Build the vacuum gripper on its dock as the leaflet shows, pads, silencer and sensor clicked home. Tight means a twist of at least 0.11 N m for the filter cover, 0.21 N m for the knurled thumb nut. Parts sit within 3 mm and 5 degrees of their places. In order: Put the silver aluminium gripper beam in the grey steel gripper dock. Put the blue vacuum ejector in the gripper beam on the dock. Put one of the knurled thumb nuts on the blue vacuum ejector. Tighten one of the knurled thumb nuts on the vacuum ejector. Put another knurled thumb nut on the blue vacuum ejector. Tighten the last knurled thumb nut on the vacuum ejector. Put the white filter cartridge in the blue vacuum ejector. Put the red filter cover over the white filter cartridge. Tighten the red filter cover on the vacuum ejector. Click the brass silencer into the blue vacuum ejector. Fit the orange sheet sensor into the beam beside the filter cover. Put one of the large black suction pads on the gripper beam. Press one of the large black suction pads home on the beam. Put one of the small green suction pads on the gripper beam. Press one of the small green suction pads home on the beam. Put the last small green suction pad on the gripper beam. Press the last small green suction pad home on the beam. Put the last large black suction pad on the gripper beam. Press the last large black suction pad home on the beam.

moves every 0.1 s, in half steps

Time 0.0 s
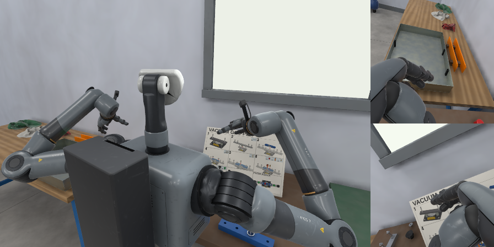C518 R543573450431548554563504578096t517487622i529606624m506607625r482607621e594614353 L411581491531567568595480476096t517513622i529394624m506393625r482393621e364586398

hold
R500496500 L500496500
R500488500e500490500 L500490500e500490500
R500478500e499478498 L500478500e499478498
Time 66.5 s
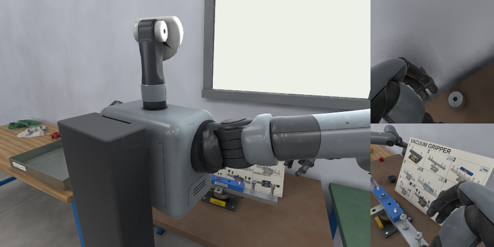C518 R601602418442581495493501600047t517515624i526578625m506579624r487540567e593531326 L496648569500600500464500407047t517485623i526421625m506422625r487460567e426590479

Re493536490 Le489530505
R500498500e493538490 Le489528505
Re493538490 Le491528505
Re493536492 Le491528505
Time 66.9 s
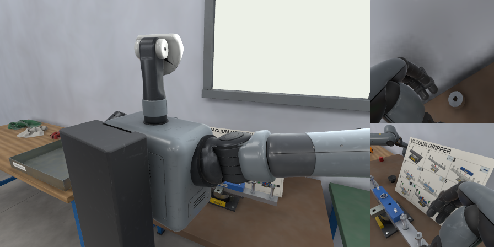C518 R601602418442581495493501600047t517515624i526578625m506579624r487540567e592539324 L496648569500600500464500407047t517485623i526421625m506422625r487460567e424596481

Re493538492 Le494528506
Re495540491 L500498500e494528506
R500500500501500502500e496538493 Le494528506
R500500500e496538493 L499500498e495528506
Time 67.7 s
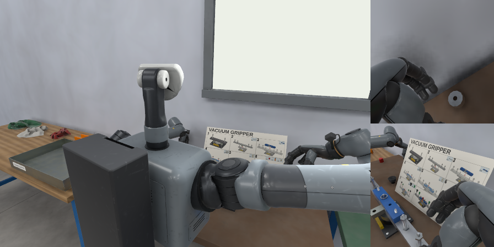C518 R601602418441581495493501600047t517515624i526578625m506579624r487540567e590555321 L496648568500600500464500407047t517485623i526421625m506422625r487460567e422608483

Re497534497 Le500524506
Re498528499 Le499520504
Re498522499 Le499516504
Re499520498 Le501514504
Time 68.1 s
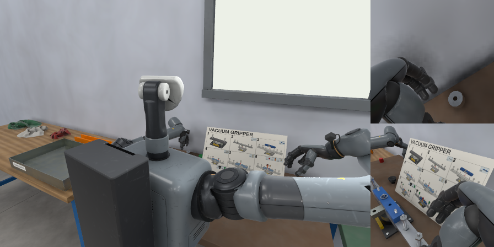C518 R601602418441581495493501600047t517515624i526578625m506579624r487540567e589561321 L496648568500600500464500407047t517485623i526421625m506422625r487460567e422612484

Re499516498 L500502500e501512502
Le501510502
R498502501
hold
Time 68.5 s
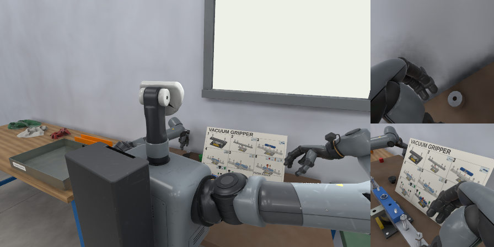C518 R601602418441581495493501600047t517515624i526578625m506579624r487540567e589564321 L496648568500600500463500407047t517485623i526421625m506422625r487460567e422614485

hold
hold
R500500500 L511510501500510500500
L524518503500522500500
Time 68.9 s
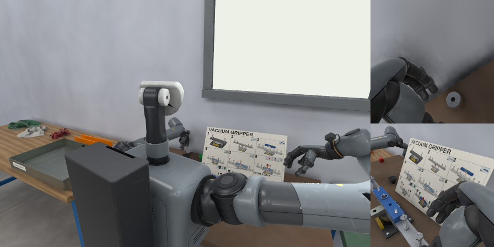C518 R600602418441581495493501600047t517515624i526578625m506579624r487540567e589564321 L497649569500600500461500408047t517485623i526421625m506422625r487460567e422614485

L531522505500530500500
L531526507499532498500
L522532504499522498500
L513534502500512500500
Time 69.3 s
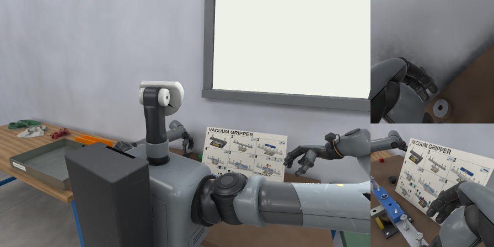C518 R601602418441581495493501600047t517515624i526578625m506579624r487540567e589564321 L502654569501600500443500418046t517485623i526421625m506424625r487460567e426615485

L507532502m500497500
L503526503m500496500
L503520503t500494500i499505500m500505500
Lt500489500i499511500m500511500
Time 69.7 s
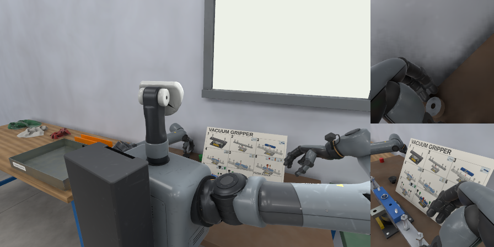C518 R600602418441581495493501600047t517515624i526578625m506579624r487540567e589564321 L503659569501600501441501419041t517483623i526424625m506427625r487460567e427617485

L501506504t500488500i499512500m500512500
Lt500489500i499512500m500511500
Lt500490500i499505500m500505500
Lt500503500i499506500m500500499
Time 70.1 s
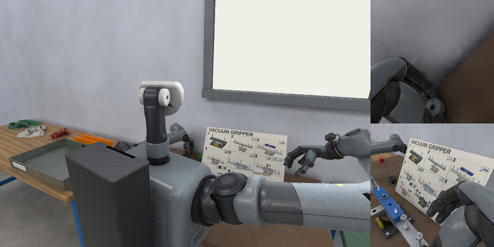C518 R601602418441581495493501600047t517515624i526578625m506579624r487540567e589564321 L504659570500600500441500419023t517474624i525435625m506435626r487460567e428617485

Lt500494498i500503499m500505498r500500499
R500500500 Lt502481494i499510497m500512495r500500497
Lt503474492i499510496m500513495
Lr500500497
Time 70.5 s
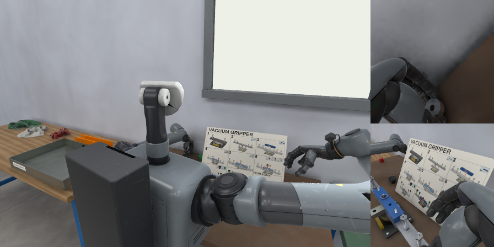C518 R601602418441581495493501600047t517515624i526578625m506579624r487540567e589564321 L504660570500600500441500419020t517474623i525437624m506437625r487460564e428617485

Lt502475492i499511497m500513495r500500497
Lr500500497
Lr500500497
hold
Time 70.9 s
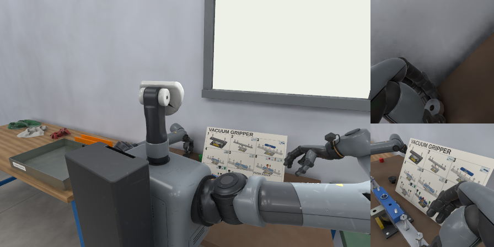C518 R601602418441581495493501600047t517515624i526578625m506579624r487540567e589564321 L503660570500600500441500419020t516473623i525437625m506436625r487460561e428617485

Lr500500497
L500492500
L500478500
L500458500r500499498
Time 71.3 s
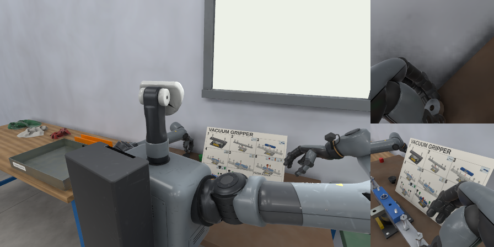C518 R601602418441581495493501600047t517515624i526578625m506579624r487540567e589564321 L503657570500600500441500419020t516473623i525437625m506436625r487460558e428616485

L499442498
L499438498
L498452501t504473491i499512496m500515494r500499499
L500470500t504470489i499514495m500517493r500498499
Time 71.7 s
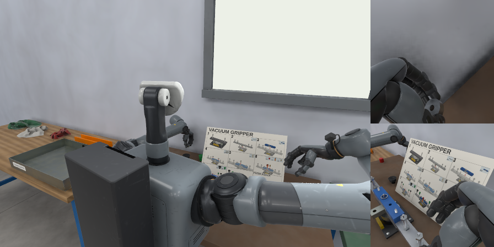C518 R601602418441581495493501600047t517515624i526578625m506579624r487540567e589564321 L503646570500600500441500419020t516473623i525437625m506436625r487458557e427612487

Lt505467487i499516494m500518492
hold
hold
B496500500
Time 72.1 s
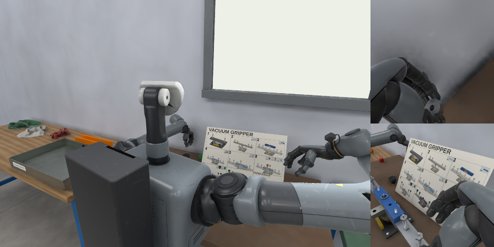C518 R601602418441581495493501600047t517515624i526578625m506579624r487540567e589564321 L503645570500600500441500419019t517473623i525437625m506437625r486457556e427612487

B485500500
B470500500
B457500500
Lt504469488i499515495 B449500500
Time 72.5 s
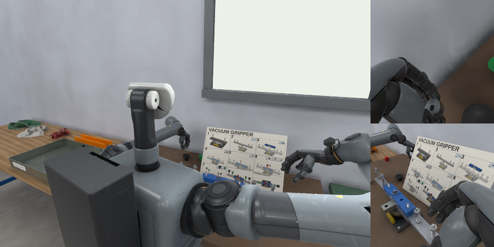C518 R594602410441580495493501600047t517515624i526578625m506579624r487540567e582564312 L497646561500600499441499419019t517473623i525437625m506437625r486457556e420612478

B444500500
B445500500
B453500500
B464500500
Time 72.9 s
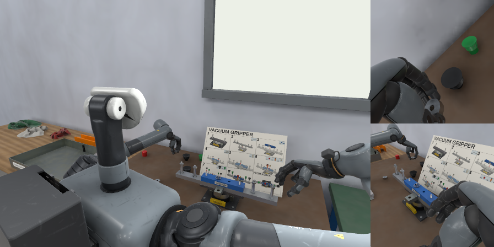C518 R580601390441581495493501600047t517515624i526578625m506579624r487540567e569564293 L482644541500600500441500419019t517473623i525437625m506437625r486457556e407612459

B478500500
Lt503470489i499514495m500517492
hold
hold
